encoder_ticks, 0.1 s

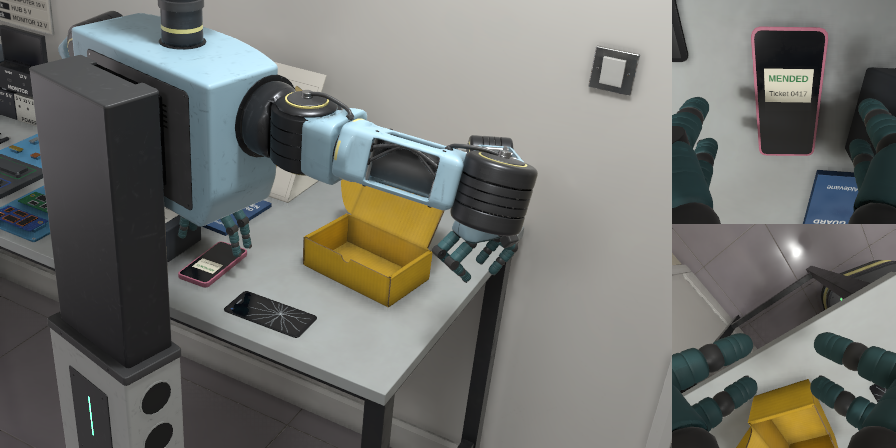R joints 90 83 -108 120 -100 74 59, 379 -345 164, 0 0 -100, -94 34 0, 39, tips 19 -28 112, 19 27 112, -19 27 112, -19 -28 112. L joints 8 53 -56 137 -145 93 172, 243 166 70, -1 0 -100, -26 97 0, 112, tips 19 64 131, 19 -65 131, -19 -65 131, -19 65 131. Torso joints 792. Base. Camera -745 -1016 986, 65 57 -50, 68 -73 5
3067,2988,823,3413,916,2895,2714,39,19,-28,112,19,27,112,-19,27,112,-19,-28,112,2143,2653,1415,3604,400,3101,4007,112,19,64,131,19,-65,131,-19,-65,131,-19,65,131,792,0,0,2048

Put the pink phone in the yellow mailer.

3067,2988,823,3413,916,2895,2714,39,19,-28,112,19,27,112,-19,28,112,-19,-27,112,2141,2651,1412,3599,396,3096,4006,109,19,59,131,19,-60,131,-19,-59,131,-19,59,131,792,0,0,2048
